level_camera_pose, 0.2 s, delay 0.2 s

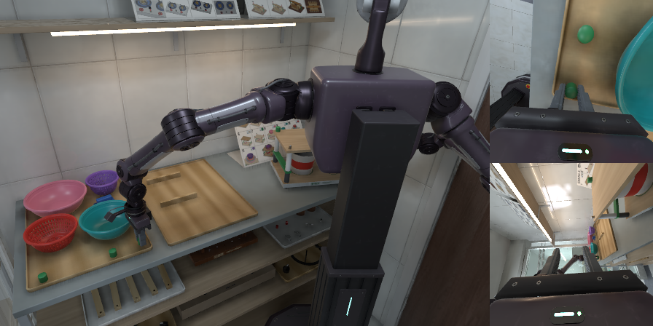R 508 508 1180, -97 -2 24, -2 100 2, 44. L -345 791 878, 0 100 0, -62 0 78, 23. Base. Camera 823, 1 48 88, 100 -2 0
R627627545403498524498600502044 L414698470500600500438500578023 B500500500

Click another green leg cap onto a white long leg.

L426686478500600500441500581000
